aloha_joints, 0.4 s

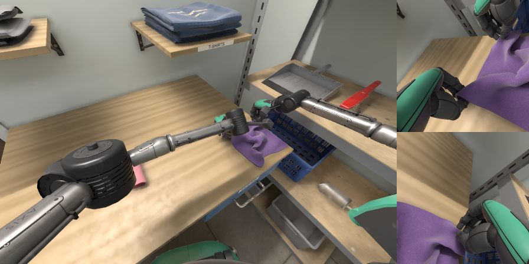R joints 50 68 -58 87 66 -38 9, 572 -399 841, 7 -4 -100, 98 18 6, 0, tips 16 44 121, 21 60 126, 4 58 124, -12 54 122, -27 56 109. L joints 70 -15 -87 60 25 -70 72, 507 -230 843, 6 -1 -100, -98 20 -7, 0, tips 15 -47 121, 21 -61 126, 4 -56 124, -13 -52 122, -28 -54 110. Torso joints 267. Base. Head -12 42. Camera 125 -18 1320, 65 -16 -74, -21 -98 2
[1.219, -0.261, -1.518, 1.046, 0.436, -1.218, 1.259, 0.00, 0.015, -0.047, 0.121, 0.021, -0.061, 0.126, 0.004, -0.056, 0.124, -0.013, -0.052, 0.122, -0.028, -0.054, 0.110, 0.880, 1.189, -1.013, 1.512, 1.154, -0.671, 0.161, 0.01, 0.016, 0.044, 0.121, 0.021, 0.060, 0.126, 0.004, 0.058, 0.124, -0.012, 0.054, 0.122, -0.027, 0.056, 0.109, 0.267, 0.000, 0.000, 0.000, -0.211, 0.735]

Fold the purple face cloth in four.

[1.248, -0.202, -1.486, 1.180, 0.429, -1.316, 1.290, 0.00, 0.019, -0.070, 0.109, 0.020, -0.038, 0.117, 0.004, -0.047, 0.121, -0.013, -0.051, 0.122, -0.028, -0.053, 0.110, 0.887, 1.248, -0.984, 1.611, 1.138, -0.703, 0.241, 0.00, 0.019, 0.069, 0.109, 0.020, 0.040, 0.118, 0.005, 0.049, 0.121, -0.012, 0.052, 0.122, -0.027, 0.055, 0.109, 0.267, 0.000, 0.000, 0.000, -0.212, 0.734]
